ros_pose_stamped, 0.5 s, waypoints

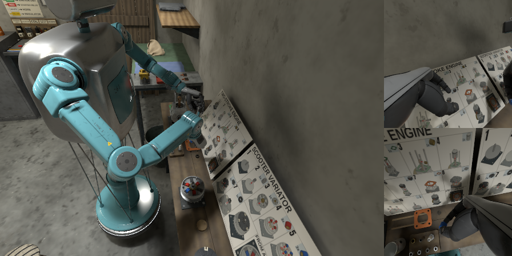R 443 -62 169, -39 61 -69, 73 -26 -64, 2, tips 15 35 124, 16 59 125, 7 45 62. L 459 110 222, 32 -54 -78, -94 -8 -33, 16, tips 15 -25 125, 15 -69 125, 7 -43 74. Base. Camera 445 -732 836, -1 75 -66, 100 6 6
right_pose: {position: {x: 0.4433, y: -0.0617, z: 0.1687}, orientation: {x: -0.795, y: -0.464, z: 0.016, w: 0.391}}
right_gripper: {position: 0.0017}
right_thumb: {thumb_x: 0.0150, thumb_y: 0.0353, thumb_z: 0.1239}
right_index: {index_x: 0.0159, index_y: 0.0593, index_z: 0.1252}
right_middle: {middle_x: 0.0065, middle_y: 0.0447, middle_z: 0.0623}
left_pose: {position: {x: 0.4592, y: 0.1096, z: 0.2223}, orientation: {x: 0.662, y: -0.672, z: 0.322, w: 0.079}}
left_gripper: {position: 0.0162}
left_thumb: {thumb_x: 0.0149, thumb_y: -0.0249, thumb_z: 0.1248}
left_index: {index_x: 0.0150, index_y: -0.0688, index_z: 0.1251}
left_middle: {middle_x: 0.0066, middle_y: -0.0433, middle_z: 0.0738}
base: {forward: 0.0000, left: 0.0000, turn_left: 0.000}

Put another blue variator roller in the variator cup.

right_pose: {position: {x: 0.4493, y: -0.1402, z: 0.1648}, orientation: {x: -0.728, y: -0.646, z: -0.025, w: 0.226}}
right_gripper: {position: 0.0000}
right_thumb: {thumb_x: 0.0159, thumb_y: 0.0444, thumb_z: 0.1210}
right_index: {index_x: 0.0175, index_y: 0.0492, index_z: 0.1218}
right_middle: {middle_x: 0.0065, middle_y: 0.0442, middle_z: 0.0629}
left_pose: {position: {x: 0.4662, y: 0.2187, z: 0.2237}, orientation: {x: 0.566, y: -0.812, z: 0.120, w: 0.080}}
left_gripper: {position: 0.0165}
left_thumb: {thumb_x: 0.0147, thumb_y: -0.0247, thumb_z: 0.1248}
left_index: {index_x: 0.0149, index_y: -0.0685, index_z: 0.1251}
base: {forward: 0.0000, left: -0.0002, turn_left: 0.000}
